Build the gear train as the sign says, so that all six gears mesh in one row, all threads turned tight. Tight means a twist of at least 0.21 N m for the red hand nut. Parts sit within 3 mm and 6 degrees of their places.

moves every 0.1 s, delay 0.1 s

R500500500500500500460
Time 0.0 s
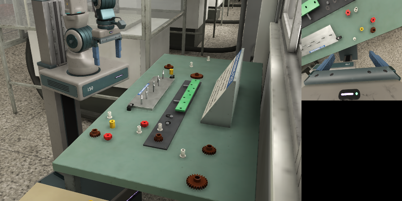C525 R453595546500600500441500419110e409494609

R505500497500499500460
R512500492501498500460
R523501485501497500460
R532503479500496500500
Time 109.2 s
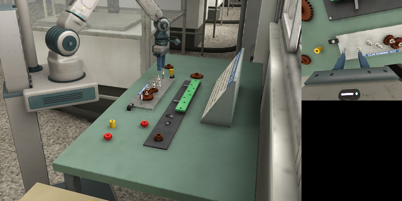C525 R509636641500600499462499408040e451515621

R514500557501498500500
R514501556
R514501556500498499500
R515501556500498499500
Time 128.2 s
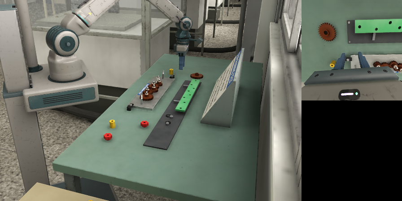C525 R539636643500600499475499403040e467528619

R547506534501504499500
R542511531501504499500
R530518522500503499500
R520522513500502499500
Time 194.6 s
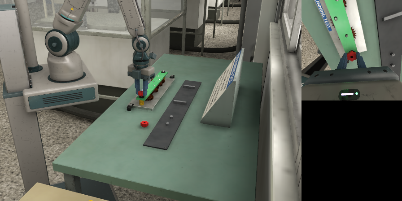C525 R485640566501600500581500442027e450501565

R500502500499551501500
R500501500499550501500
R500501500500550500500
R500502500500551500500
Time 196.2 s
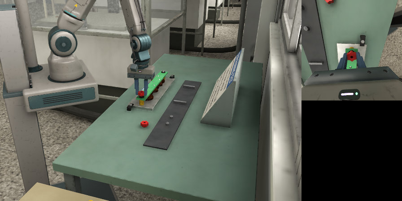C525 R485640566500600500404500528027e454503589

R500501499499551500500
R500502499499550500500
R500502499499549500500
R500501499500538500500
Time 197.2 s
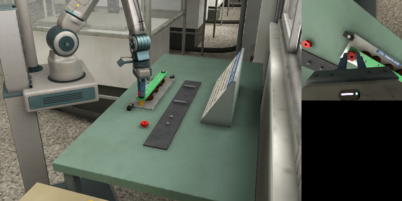C525 R485641566501600500469500595027e455507601

hold
R500501499500497500516
R500501499500492501500
R500501499500474501500
R500500500500456500500
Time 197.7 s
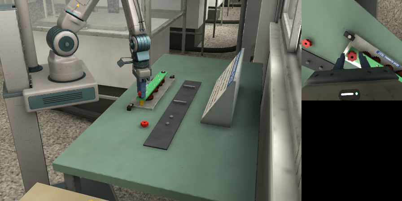C525 R485641566500600500464500593043e455507600

R500500500500445500500
R500499500500443500500
R500500501500443500500
R500499500501444500500
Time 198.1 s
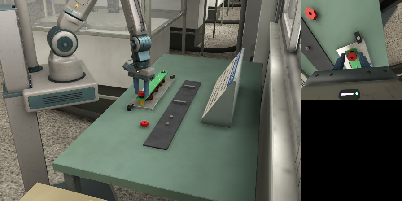C525 R485641566500600500413500549043e454505593

R500499500501443500500
R500499500500443500500
R500500500500443500500
R499500500500444501500
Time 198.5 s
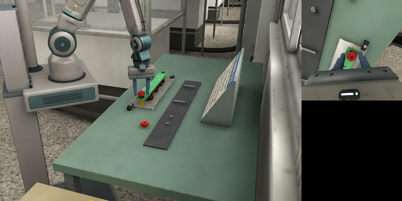C525 R486641566500600500404500472043e453502585

R500500500501444500500
R500500500501443500500
R500499500500443500500
R500499500500444500500
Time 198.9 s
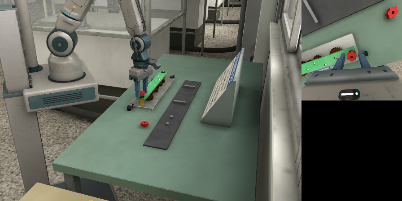C525 R485641566500600500453500412043e452501577

R500500501500444500500
R500500500501443500500
R500500500501443500500
R500499500500444500500
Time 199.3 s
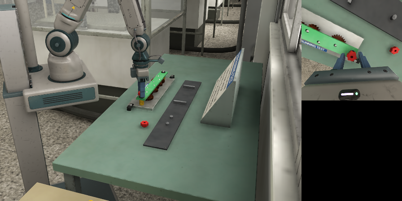C525 R485640566500600500531500405043e451501571

R499500500500444500500
R500500500500443500500
R500500500501443500500
R500499500501444500500
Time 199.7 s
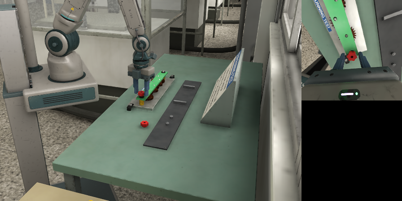C525 R485640566500600500590500456043e450501564

R500499500500444500500
R500500500500444500500
R500500500500443500500
R500500500501447500500
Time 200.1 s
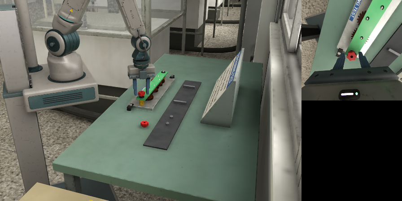C525 R485640566500600500594500533043e449502557

R500500500501466500500
R500500500500486500500
hold
R500499501500500500460
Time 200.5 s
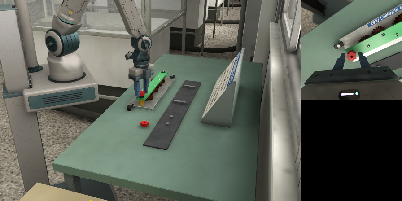C525 R486640566500600500566500575043e449503552

R500500500500501500460
R500500500500501500461
hold
R500500500500504500500
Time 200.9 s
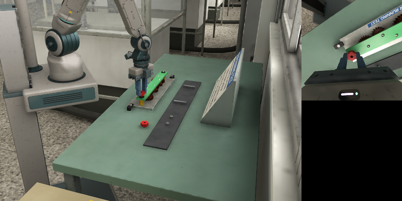C525 R485640566500600500566501575027e449503552

R500500500500522500500
R500500500500543500500
R500500500499555500500
R500500500499557500500
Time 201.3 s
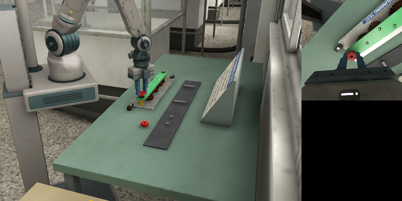C525 R485640566500600500585500553027e449502554

R500500500499557500500
R500500500499557500500
R500501500499558500500
R500501500499558500500
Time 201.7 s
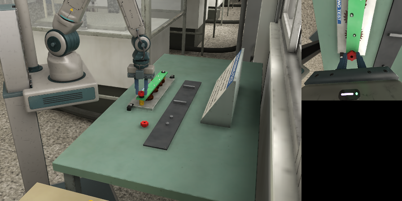C525 R486640566500600500597500475027e450501562

R500501499499557501500
R500501499500557501500
R500501500499557500500
R500501500499557500500
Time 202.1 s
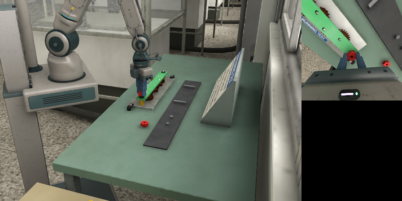C525 R486640566500600500549500413027e451501569

R500501500500557500500
R500500500500557500500
R500500500500557501500
R500500500500557501500
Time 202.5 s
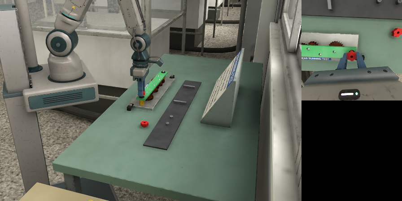C525 R486640566500600500471500404027e451501576

R500500500499557500500
R500500499499557500500
R500500499499557500500
R500500499499557500500
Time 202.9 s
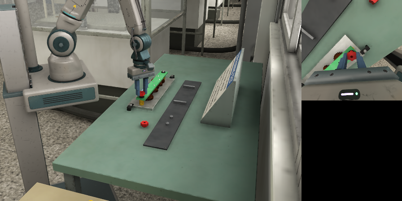C525 R485640566500600500411500454027e452502583

R500500499499557500500
R500500499499557500500
R500500499499557500500
R500500499499557500500
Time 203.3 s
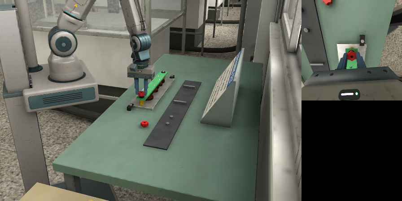C525 R485640566500600500405500532027e453503590

R500500499500557501500
R500500499500554500500
R500500499499535500500
R501500499499514500500
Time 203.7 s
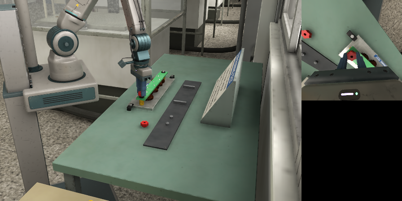C525 R485640566500600501456500590027e454506599

hold
hold
R500500500500500500500
hold
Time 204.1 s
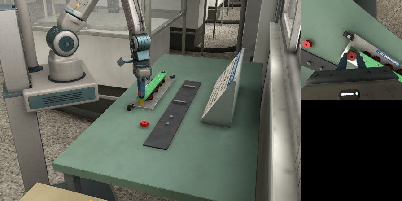C525 R485640566500600500468500595027e455507601

hold
hold
R500500499500497500516
R500500499500492500500
R500500499500474500500
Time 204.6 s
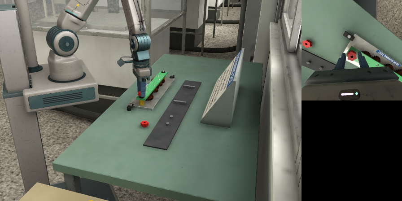C525 R485640566500600500466500594043e455507601

R500500500500456501500
R500500500500445501500
R500500500500443500500
R500500500501443500500
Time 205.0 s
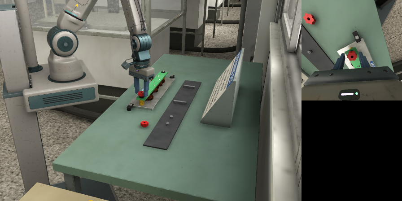C525 R486640566500600500418500558043e454505595

R500500500501443500500
R500501500500444500500
R500500500500444500500
R499500500501443500500
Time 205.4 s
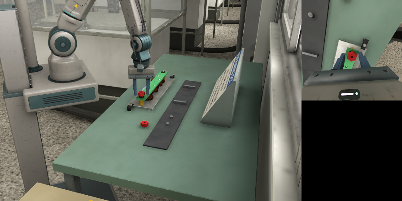C525 R486641566500600500402500482043e453503587

R500500500501443500500
R500500500500443500500
R500500501500444500500
R499500501500444500500
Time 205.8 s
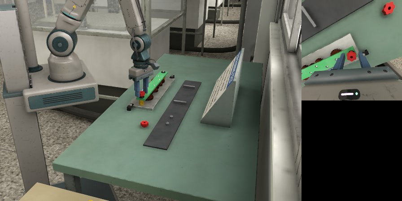C525 R486640566500600500445500417043e452501579

R500500500501443500500
R500500499501443500500
R500500500500444500500
R500500500500444500500
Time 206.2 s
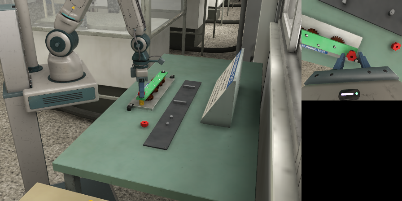C525 R485640566500600500521500402043e451501572

R500500501500443500500
R500500500500443500500
R500500500500444500500
R500500500501444500500
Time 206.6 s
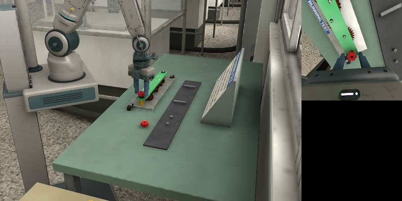C525 R485640566500600500585500447043e451501566

R500500500501444500500
R500500499500443500500
R500500500500443500500
R500500501500443500500
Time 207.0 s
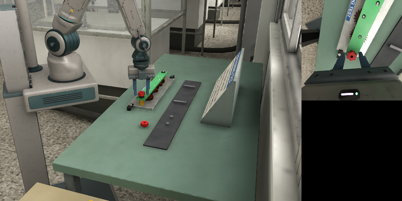C525 R486640566500600500597500524043e450502558

R500501500501447500500
R500501500501466500500
R500500500500487500500
hold
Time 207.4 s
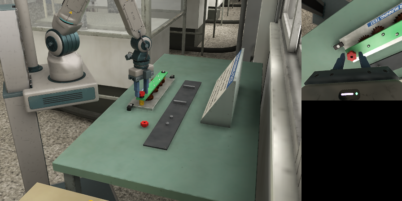C525 R486641566500600500566500575043e449504551

R499500500500500500460
R500500499500500500460
R500500500500500500473
hold
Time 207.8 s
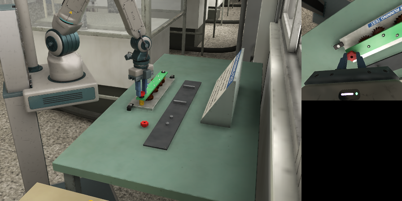C525 R485641566500600500566500575027e449503551

R500500500500504500500
R500500500500523500500
R500500500500543500500
R500500500499555500500
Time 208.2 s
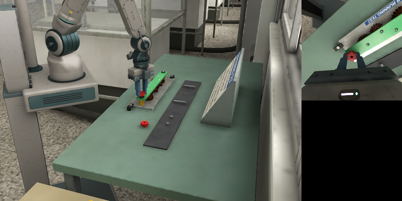C525 R485641566500600500580500560027e449503552

R500500500499557500500
R500500500499557500500
R500500500499557500500
R500500499499557500500
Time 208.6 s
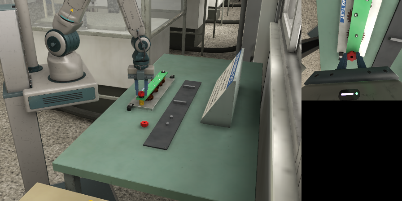C525 R486641566500600500599500485027e450502560

R500500499499557501500
R500500499499558501500
R500500499499558501500
R500500499499557501500
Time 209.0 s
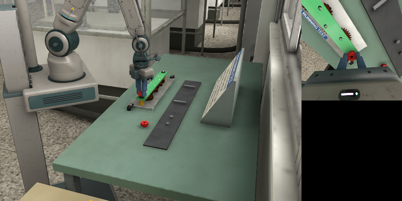C525 R486641566500600500557500418027e451501567

R500500500499557500500
R500500500499557500500
R500500500500557500500
R500500499500557500500
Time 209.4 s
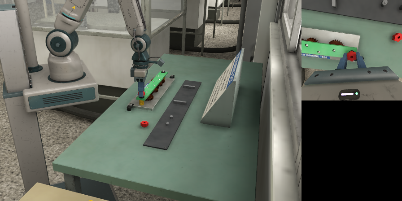C525 R486641566500600500481500402027e452501574

R500500499499557501500
R500500499499557501500
R500500499499557500500
R500500499499557500500
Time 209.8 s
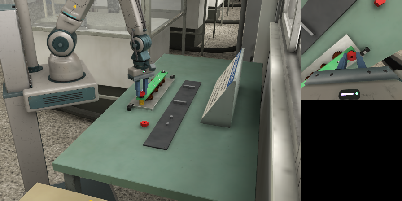C525 R486641566500600500416500446027e453502580

R500500499499557500500
R500500499499557500500
R500500499499557500500
R500500499499557500500
